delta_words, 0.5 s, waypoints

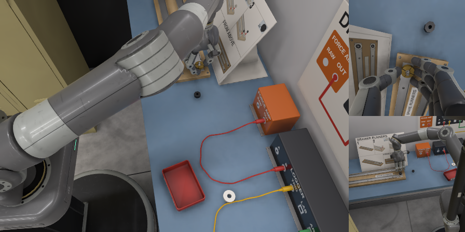R 61 775 695, -3 100 -1, -95 -3 -30, 29, tips 0 -25 175, 30 19 176, 0 27 179, -30 20 176. Camera 820, -4 86 51, 100 5 0

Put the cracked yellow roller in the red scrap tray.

R left 1 up 28 near 2 tipaway 0 close 13t500500500i500505502m500495499r500504501
